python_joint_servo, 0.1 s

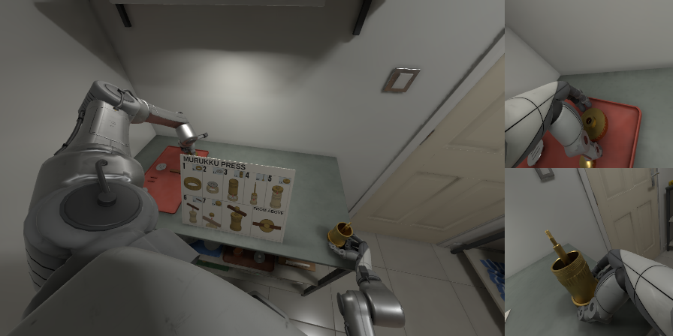R joints -13 15 -29 114 -1 -30 79, 504 -107 15, 35 77 -53, 91 -42 -1, 37, tips 13 14 134, 16 87 135, 7 48 68, -11 46 60. L joints 61 78 -106 60 -111 38 -87, 549 726 24, 0 0 -100, -32 -95 0, 76, tips 11 -5 134, 26 -97 136, 6 -97 135, -11 -43 72. Torso joints 845. Base. Head 32 47. Camera 121 45 684, 58 36 -73, 53 -85 0
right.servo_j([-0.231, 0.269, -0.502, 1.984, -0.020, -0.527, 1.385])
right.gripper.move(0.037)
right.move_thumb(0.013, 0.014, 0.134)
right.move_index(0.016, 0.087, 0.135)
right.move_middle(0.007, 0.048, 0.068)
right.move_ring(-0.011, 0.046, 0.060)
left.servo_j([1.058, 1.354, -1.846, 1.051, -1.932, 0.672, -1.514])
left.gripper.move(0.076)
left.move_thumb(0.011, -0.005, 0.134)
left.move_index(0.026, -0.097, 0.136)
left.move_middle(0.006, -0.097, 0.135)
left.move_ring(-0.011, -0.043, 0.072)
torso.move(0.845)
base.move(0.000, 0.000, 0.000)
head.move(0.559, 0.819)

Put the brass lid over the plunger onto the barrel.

right.servo_j([-0.235, 0.264, -0.500, 1.975, -0.029, -0.514, 1.379])
right.gripper.move(0.022)
right.move_thumb(0.008, 0.040, 0.129)
right.move_index(0.019, 0.058, 0.129)
left.servo_j([1.053, 1.346, -1.845, 1.043, -1.933, 0.668, -1.511])
left.move_index(0.025, -0.097, 0.136)
left.move_ring(-0.011, -0.044, 0.071)
